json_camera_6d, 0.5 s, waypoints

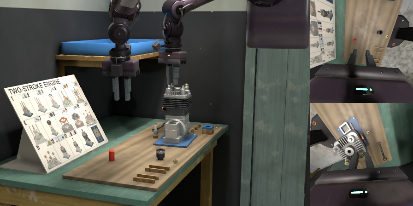R 69 -83 1832, 0 98 17, -73 -12 67, 21. L -106 -21 1503, 3 96 28, 96 5 -29, 26. Base. Camera 475, 0 -98 -17
{"right": {"position": [0.069, -0.083, 1.832], "rotation": [-0.684, 0.126, -0.719, -0.730, -0.121, 0.673], "gripper": 0.021}, "left": {"position": [-0.106, -0.021, 1.503], "rotation": [0.293, -0.272, 0.917, 0.956, 0.054, -0.290], "gripper": 0.026}, "base": [0.000, 0.000, 0.000]}

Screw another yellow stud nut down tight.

{"right": {"position": [0.070, -0.083, 1.832], "rotation": [0.306, 0.166, -0.937, -0.952, 0.054, -0.301], "gripper": 0.021}, "left": {"position": [-0.106, -0.021, 1.503], "rotation": [0.294, -0.270, 0.917, 0.955, 0.054, -0.290], "gripper": 0.026}, "base": [0.000, 0.000, 0.000]}
